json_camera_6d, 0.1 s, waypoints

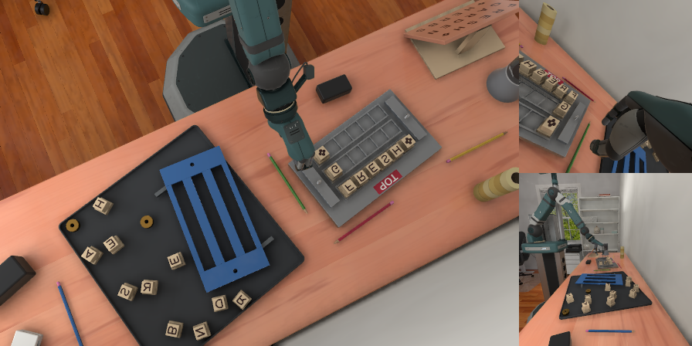R 81 -38 986, 0 28 96, 44 86 -25, 20, tips 15 23 124, 15 71 126, 6 44 74. Base. Camera 1849, 0 -24 -97
{"arm": {"position": [0.081, -0.038, 0.986], "rotation": [0.900, -0.420, 0.118, 0.436, 0.863, -0.254], "gripper": 0.020, "thumb": [0.015, 0.023, 0.124], "index": [0.015, 0.071, 0.126], "middle": [0.006, 0.044, 0.074]}, "base": [0.000, 0.000, 0.000]}

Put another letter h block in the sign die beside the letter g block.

{"arm": {"position": [0.007, -0.011, 0.939], "rotation": [0.957, -0.279, 0.076, 0.289, 0.922, -0.257], "gripper": 0.020, "thumb": [0.015, 0.023, 0.124], "index": [0.016, 0.071, 0.126], "middle": [0.006, 0.044, 0.075]}, "base": [-0.001, 0.000, 0.001]}
